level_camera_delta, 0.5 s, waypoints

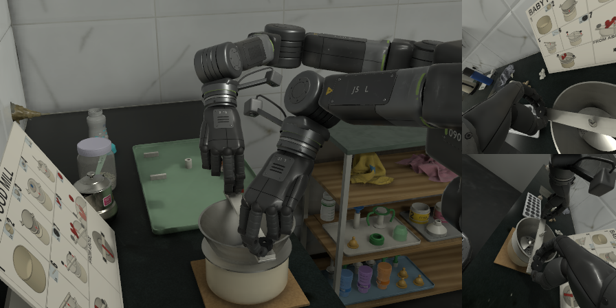R -2 437 845, 0 100 1, 7 1 -100, 18, tips 14 30 124, 24 63 126, 6 63 125, -9 40 59, -21 40 54. L 46 437 654, 1 100 0, 63 0 78, 19, tips 16 -30 124, 23 -63 125, 6 -63 125, -10 -40 59, -21 -40 54. Base. Camera 589, 0 41 91, 100 1 0

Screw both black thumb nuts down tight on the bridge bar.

R500499499500593501485t503513496i498492497m500495498r499501498l500501498 L500499499501593501485t499488497i499506499m500505498r499498497l500499498 B500500500
